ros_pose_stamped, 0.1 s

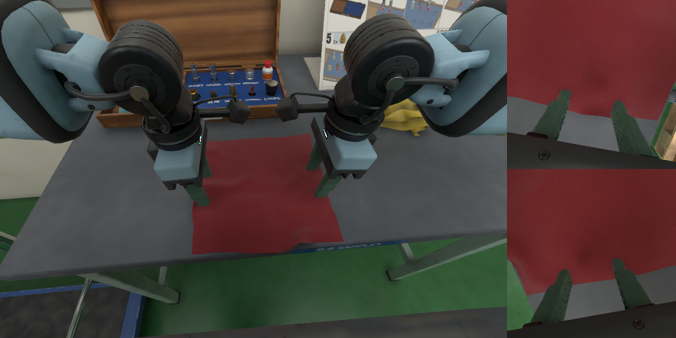R 442 -136 37, -1 9 -100, 100 0 -1, 50. L 439 68 37, -3 -9 -100, -100 0 3, 50. Base. Head -4 53. Camera 231 -5 355, 60 -4 -80, -7 -100 0
right_pose: {position: {x: 0.4416, y: -0.1359, z: 0.0372}, orientation: {x: -0.707, y: -0.706, z: -0.028, w: 0.037}}
right_gripper: {position: 0.0497}
left_pose: {position: {x: 0.4393, y: 0.0683, z: 0.0368}, orientation: {x: 0.705, y: -0.707, z: 0.021, w: 0.043}}
left_gripper: {position: 0.0499}
base: {forward: 0.0000, left: 0.0000, turn_left: 0.000}
head: {pan: -0.069, tilt: 0.926}

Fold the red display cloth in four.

right_pose: {position: {x: 0.4559, y: -0.1402, z: 0.0257}, orientation: {x: -0.707, y: -0.706, z: -0.016, w: 0.021}}
left_pose: {position: {x: 0.4527, y: 0.0725, z: 0.0252}, orientation: {x: 0.706, y: -0.707, z: 0.011, w: 0.028}}
base: {forward: 0.0001, left: 0.0000, turn_left: 0.000}
